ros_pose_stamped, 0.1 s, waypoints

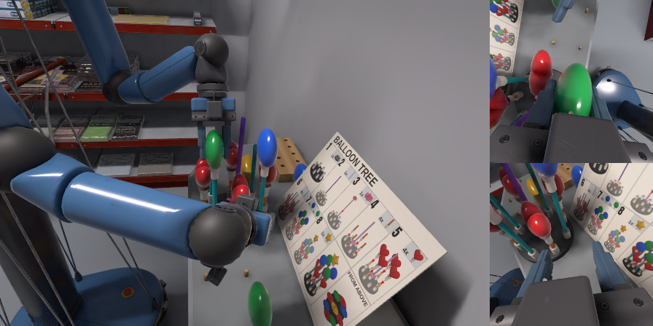R 607 -103 211, 13 83 -55, 99 -15 1, 58. L 494 12 273, 14 -41 -90, -95 -33 0, 43. Base. Camera 645 -562 622, -12 84 -53, 98 17 6
right_pose: {position: {x: 0.6073, y: -0.1034, z: 0.2110}, orientation: {x: -0.666, y: -0.574, z: -0.363, w: 0.308}}
right_gripper: {position: 0.0578}
left_pose: {position: {x: 0.4943, y: 0.0121, z: 0.2729}, orientation: {x: 0.794, y: -0.566, z: 0.182, w: 0.129}}
left_gripper: {position: 0.0427}
base: {forward: 0.0000, left: 0.0000, turn_left: 0.000}

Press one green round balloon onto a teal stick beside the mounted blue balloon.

right_pose: {position: {x: 0.6109, y: -0.1026, z: 0.2096}, orientation: {x: -0.667, y: -0.573, z: -0.362, w: 0.309}}
left_pose: {position: {x: 0.4965, y: 0.0120, z: 0.2708}, orientation: {x: 0.796, y: -0.565, z: 0.176, w: 0.129}}
left_gripper: {position: 0.0360}
base: {forward: 0.0001, left: -0.0003, turn_left: 0.000}
